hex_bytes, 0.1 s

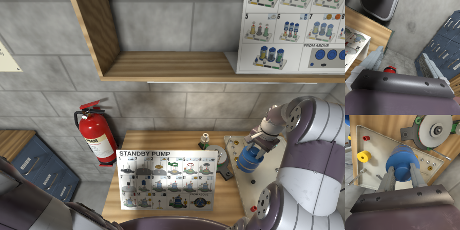R 363 588 374, 0 100 0, -52 0 86, 39. L -384 589 118, 0 100 0, -96 0 -28, 94. Base. Camera 805, 0 69 72, 100 0 0

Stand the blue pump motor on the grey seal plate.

8728F47E3800800800FFD800800800800800800000800800800
